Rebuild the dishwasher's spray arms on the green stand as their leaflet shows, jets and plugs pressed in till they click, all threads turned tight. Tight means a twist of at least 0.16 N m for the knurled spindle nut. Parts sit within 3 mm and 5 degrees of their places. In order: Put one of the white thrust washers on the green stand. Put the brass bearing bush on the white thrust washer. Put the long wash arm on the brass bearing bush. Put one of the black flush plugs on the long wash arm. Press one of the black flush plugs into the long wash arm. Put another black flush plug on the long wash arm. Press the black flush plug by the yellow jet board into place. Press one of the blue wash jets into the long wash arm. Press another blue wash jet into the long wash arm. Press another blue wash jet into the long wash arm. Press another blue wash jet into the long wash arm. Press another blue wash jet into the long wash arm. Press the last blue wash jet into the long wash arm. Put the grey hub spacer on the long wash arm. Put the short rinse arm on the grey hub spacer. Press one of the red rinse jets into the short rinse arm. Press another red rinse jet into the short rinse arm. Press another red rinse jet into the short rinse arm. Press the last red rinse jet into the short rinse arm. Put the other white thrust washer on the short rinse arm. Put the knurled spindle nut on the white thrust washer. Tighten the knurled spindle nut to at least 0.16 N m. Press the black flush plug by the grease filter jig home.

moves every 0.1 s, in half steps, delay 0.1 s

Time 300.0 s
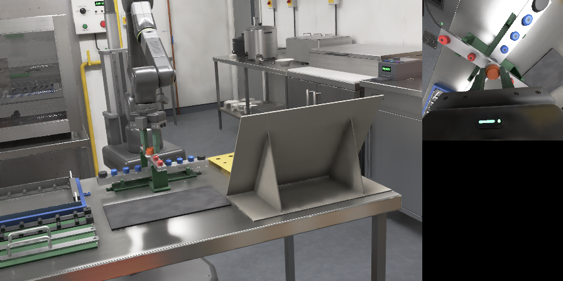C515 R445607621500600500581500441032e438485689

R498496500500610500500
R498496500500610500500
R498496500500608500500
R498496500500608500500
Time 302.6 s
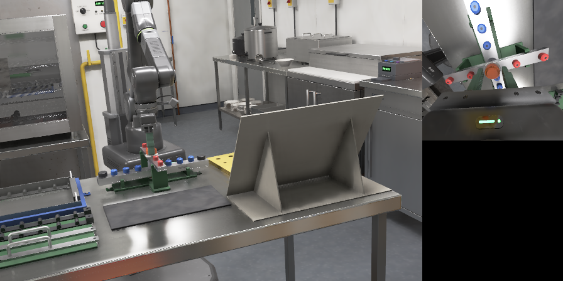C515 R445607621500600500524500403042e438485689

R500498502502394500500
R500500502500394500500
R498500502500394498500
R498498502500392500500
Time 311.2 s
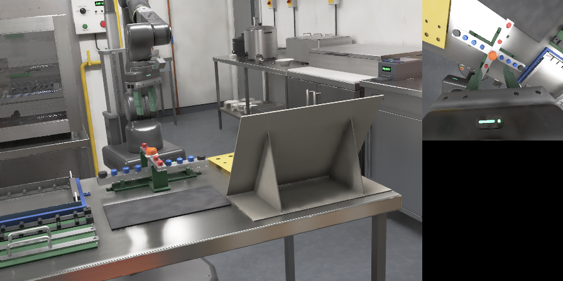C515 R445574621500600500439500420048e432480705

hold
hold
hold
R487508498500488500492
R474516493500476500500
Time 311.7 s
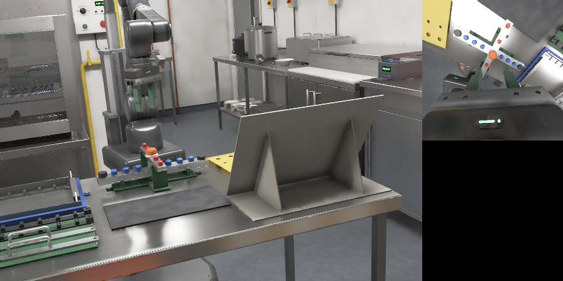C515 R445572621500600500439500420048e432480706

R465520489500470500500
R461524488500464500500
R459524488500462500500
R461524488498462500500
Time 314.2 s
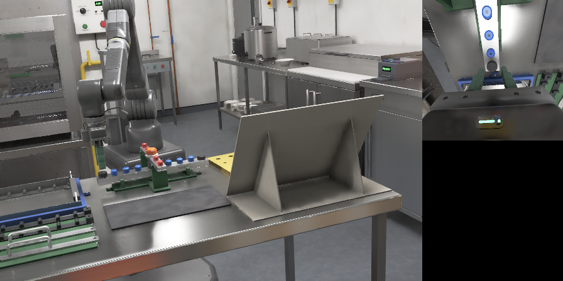C515 R407612608500600500533500406040e425491674

R500532502
R501530504
R501518504
hold
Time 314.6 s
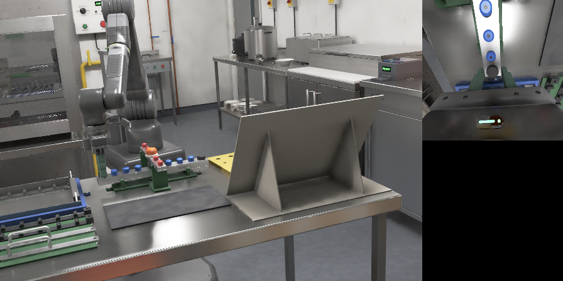C515 R407619608500600500532500405040e425493670

hold
R500498502500500500460
R500498502
hold
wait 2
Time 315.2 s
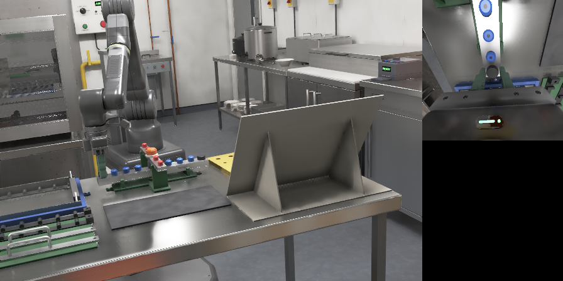C515 R407619608500600500532500405027e425493670

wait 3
R500492502
R500486502
R500488502
hold
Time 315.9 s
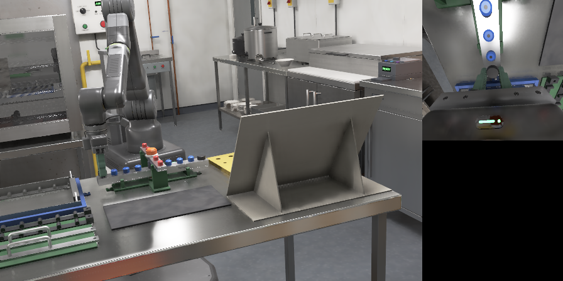C515 R407618608500600500532500405026e425492670

hold
hold
R501492504
R501488504
R500486502
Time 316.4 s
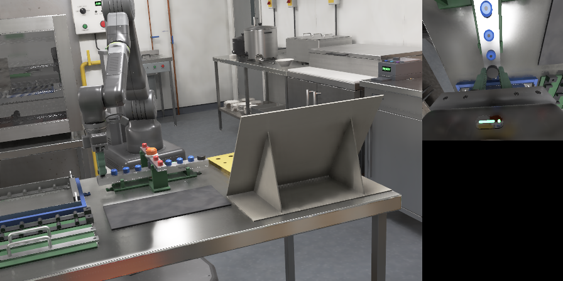C515 R407616608500600500532500405026e425492671

R502486502
hold
R500496502
hold
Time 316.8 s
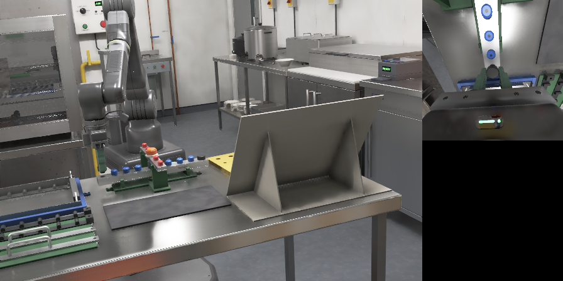C515 R408614608500600500532500405026e425491673

hold
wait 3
R501508504
R501516504
R500518502
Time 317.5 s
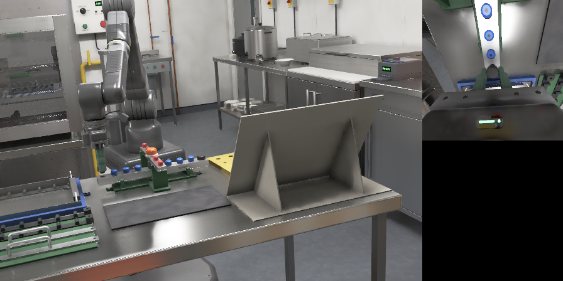C515 R407615608500600500532500405026e425491672

R500514502
R500512502500500502500
R500512502
R500506502500500500500
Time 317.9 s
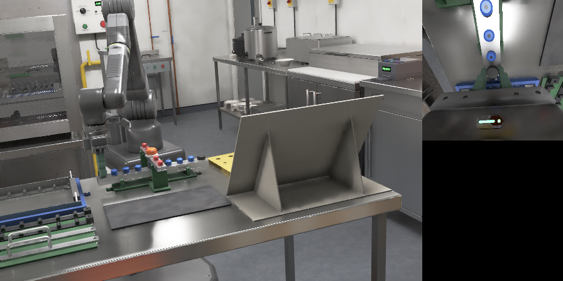C515 R407619608499600500532500405026e425493670

hold
hold
R500500502
R500498502500500500511
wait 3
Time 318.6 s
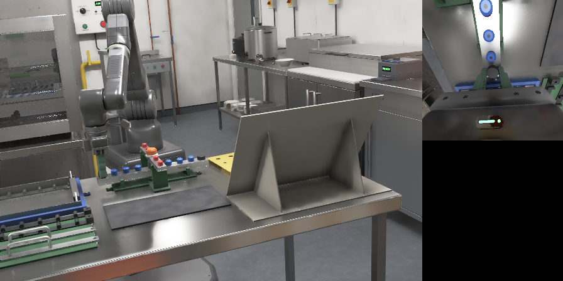C515 R407619608500600500532500405026e425493670

hold
hold
R500496502
R500488502
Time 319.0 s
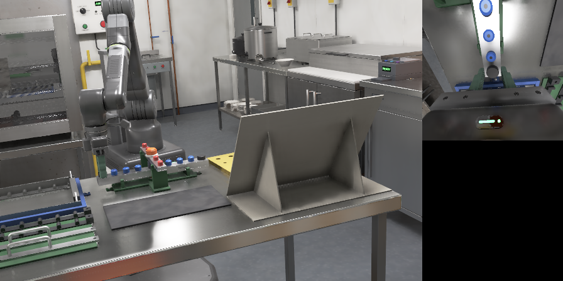C515 R407619608500600500532500405037e425493670

R500480502
R500476502
R500478502
R501486504
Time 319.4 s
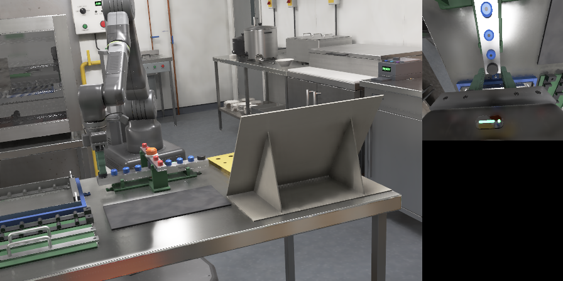C515 R407615608500600500532500405037e425492672

hold
hold
R500500502500500500463
hold
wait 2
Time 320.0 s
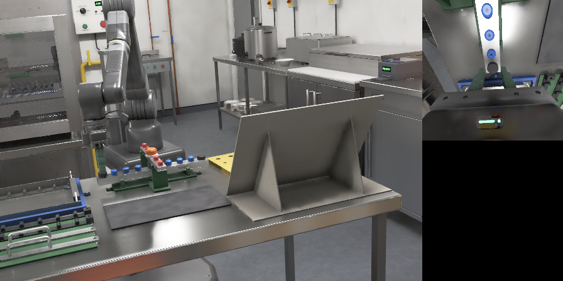C515 R407614608500600500532500405037e425491673

hold
hold
hold
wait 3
R502506502
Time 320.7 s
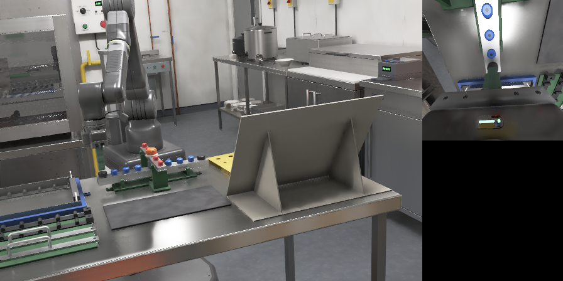C515 R407614608500600500532500405000e425491673

R502516502
R500520502
R500518502
R500522502
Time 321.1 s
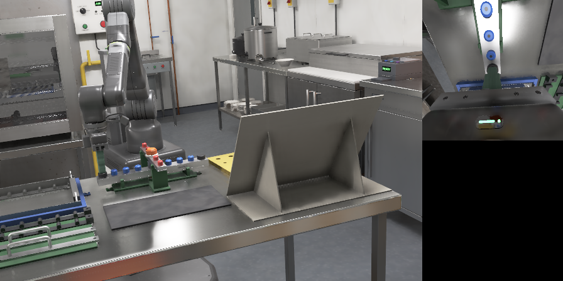C515 R407616608500600500533500405000e425492671

R500526502
R500526502
hold
hold
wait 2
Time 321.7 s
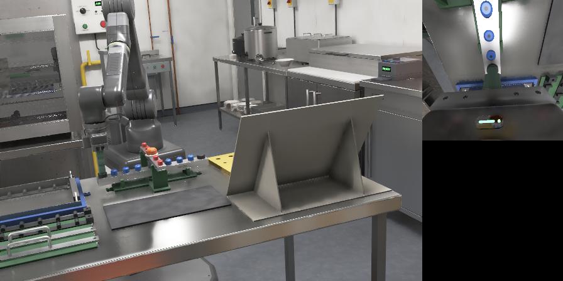C515 R407617608500600500533500405000e425492671

R500516502
R500506502
R500494502
R500486502500500500540
R500486502
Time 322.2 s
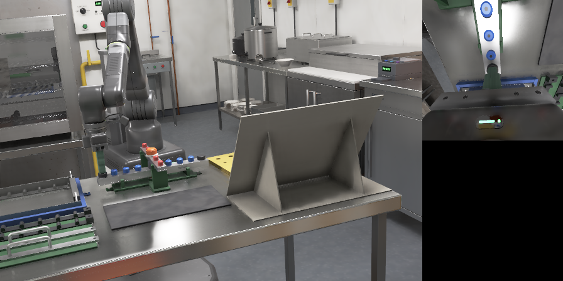C515 R407616608500600500533500405000e425492671

R500492502
hold
hold
hold
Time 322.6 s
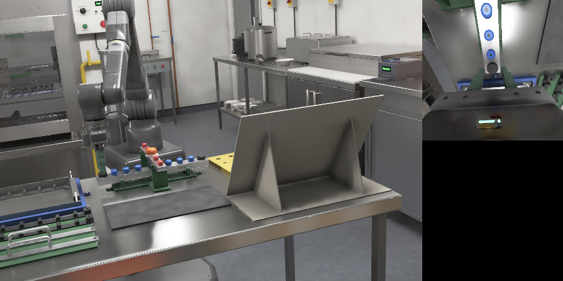C515 R407614608500600500533500405040e425492672

R500500502
R500508502
R500516502
R500518502
R501516504
